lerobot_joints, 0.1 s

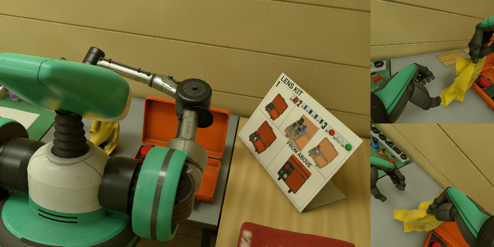R joints 109 3 -88 83 66 -84 74, 527 136 217, -4 -1 -100, 99 12 -4, 0, tips 11 54 121, 21 43 123, 0 55 127, -12 47 122, -27 49 109. L joints 27 59 -9 99 99 -62 14, 529 262 139, -13 -69 -71, -99 17 1, 49, tips 15 -15 124, 21 -79 126, 4 -79 125, -13 -79 122, -27 -82 109. Torso joints 206. Base. Camera -478 -336 950, 78 14 -60, 21 -98 5
{"right_j1.pos": 109.3, "right_j2.pos": 3.0, "right_j3.pos": -88.0, "right_j4.pos": 82.6, "right_j5.pos": 65.9, "right_j6.pos": -83.7, "right_j7.pos": 74.1, "right_grip.pos": 0, "right_thumb_x.pos": 11.4, "right_thumb_y.pos": 53.8, "right_thumb_z.pos": 120.5, "right_index_x.pos": 20.6, "right_index_y.pos": 42.8, "right_index_z.pos": 122.8, "right_middle_x.pos": 0.1, "right_middle_y.pos": 54.9, "right_middle_z.pos": 127.0, "right_ring_x.pos": -12.5, "right_ring_y.pos": 46.7, "right_ring_z.pos": 122.0, "right_little_x.pos": -27.1, "right_little_y.pos": 48.9, "right_little_z.pos": 109.3, "left_j1.pos": 27.3, "left_j2.pos": 59.0, "left_j3.pos": -9.0, "left_j4.pos": 98.8, "left_j5.pos": 98.7, "left_j6.pos": -62.3, "left_j7.pos": 13.7, "left_grip.pos": 51, "left_thumb_x.pos": 15.2, "left_thumb_y.pos": -14.8, "left_thumb_z.pos": 124.5, "left_index_x.pos": 21.3, "left_index_y.pos": -79.1, "left_index_z.pos": 125.5, "left_middle_x.pos": 4.0, "left_middle_y.pos": -79.2, "left_middle_z.pos": 125.5, "left_ring_x.pos": -12.7, "left_ring_y.pos": -79.2, "left_ring_z.pos": 121.7, "left_little_x.pos": -27.1, "left_little_y.pos": -81.9, "left_little_z.pos": 109.1, "t1.pos": 206.4, "forward.pos": 0.0, "left.pos": 0.0, "turn_left.pos": 0.0}

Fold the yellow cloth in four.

{"right_j1.pos": 110.8, "right_j2.pos": 1.9, "right_j3.pos": -86.3, "right_j4.pos": 80.4, "right_j5.pos": 67.2, "right_j6.pos": -85.2, "right_j7.pos": 72.3, "right_grip.pos": 0, "right_thumb_x.pos": 19.8, "right_thumb_y.pos": 81.6, "right_thumb_z.pos": 102.6, "right_index_x.pos": 17.6, "right_index_y.pos": 25.5, "right_index_z.pos": 113.0, "right_middle_x.pos": 4.7, "right_middle_y.pos": 39.8, "right_middle_z.pos": 118.8, "right_ring_x.pos": -12.4, "right_ring_y.pos": 46.4, "right_ring_z.pos": 121.9, "right_little_x.pos": -27.0, "right_little_y.pos": 48.9, "right_little_z.pos": 109.3, "left_j1.pos": 26.1, "left_j2.pos": 56.7, "left_j3.pos": -8.6, "left_j4.pos": 95.2, "left_j5.pos": 101.6, "left_j6.pos": -63.4, "left_j7.pos": 8.9, "left_grip.pos": 48, "left_thumb_x.pos": 15.2, "left_thumb_y.pos": -18.8, "left_thumb_z.pos": 124.5, "left_index_x.pos": 21.3, "left_index_y.pos": -77.1, "left_index_z.pos": 125.5, "left_middle_x.pos": 4.0, "left_middle_y.pos": -77.7, "left_middle_z.pos": 125.5, "left_ring_x.pos": -12.6, "left_ring_y.pos": -78.6, "left_ring_z.pos": 121.7, "left_little_x.pos": -27.1, "left_little_y.pos": -79.9, "left_little_z.pos": 109.1, "t1.pos": 206.4, "forward.pos": 0.1, "left.pos": 0.0, "turn_left.pos": 0.0}
